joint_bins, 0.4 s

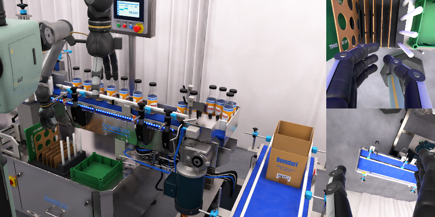R joints -30 147 61 109 -84 48 65, 446 -190 839, 0 0 -100, 0 100 0, 126, tips 0 -75 145, 23 74 147, 0 74 147, -23 74 147. L joints 13 90 -129 106 30 -24 -124, -54 560 280, 2 17 -99, 90 -43 -5, 9, tips 0 14 145, 23 -12 146, 0 -12 147, -23 -12 146. Torso joints 922. Base. Camera 660 -1035 1146, -4 91 -40, 100 6 4

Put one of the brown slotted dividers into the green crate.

128 128 127 128 128 128 128 255 128 128 128 128 128 128 128 128 128 128 128 128 97 101 157 59 100 172 176 18 128 128 128 128 128 128 128 128 128 128 128 128 128 128 128 128
